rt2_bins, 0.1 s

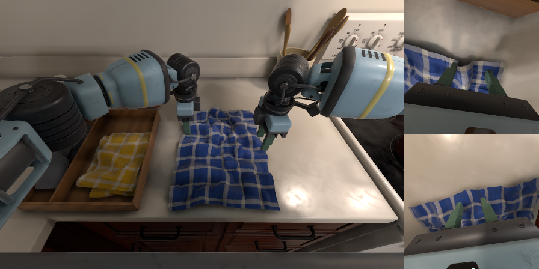R 491 -182 971, -1 0 -100, -100 -1 1, 41. L 595 50 928, -1 0 -100, 100 0 -1, 63. Base. Head 0 49. Camera 158 0 1374, 66 0 -75, 0 -100 0

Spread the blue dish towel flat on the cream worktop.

0 128 128 128 128 128 128 159 128 128 128 128 128 128 116 128 128 128 128 128
